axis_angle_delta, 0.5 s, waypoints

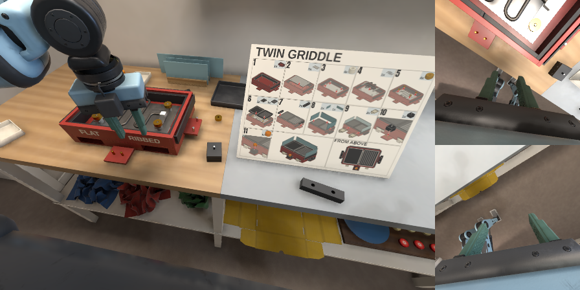R 282 -463 113, 1 0 -100, -26 -97 0, 80. L 438 252 151, 0 1 -100, 39 -92 -1, 37. Base. Head 10 50. Camera 198 14 433, 63 11 -77, 17 -98 0

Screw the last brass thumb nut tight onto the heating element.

right position: 0.0 0.0 0.0
left position: 0.0 0.0 0.0; rotation: 0.12 0.73 -0.67 0.1
base: 2.7 -3.4 2.0
